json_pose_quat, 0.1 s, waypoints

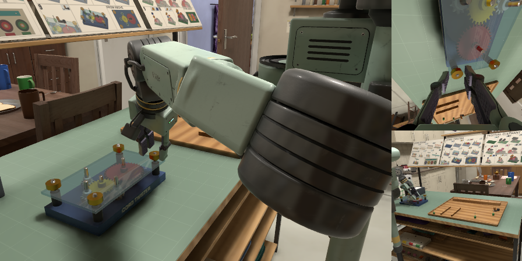R 509 42 93, 28 -37 -88, 96 4 29, 34. Base. Camera 127 559 384, 44 -82 -36, -88 -47 0
{"arm": {"position": [0.509, 0.042, 0.093], "rotation": [0.238, 0.694, 0.679, -0.029], "gripper": 0.034}, "base": [0.000, 0.000, 0.000]}

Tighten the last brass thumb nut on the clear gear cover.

{"arm": {"position": [0.510, 0.042, 0.094], "rotation": [0.239, 0.692, 0.680, -0.030], "gripper": 0.040}, "base": [0.000, 0.000, 0.001]}
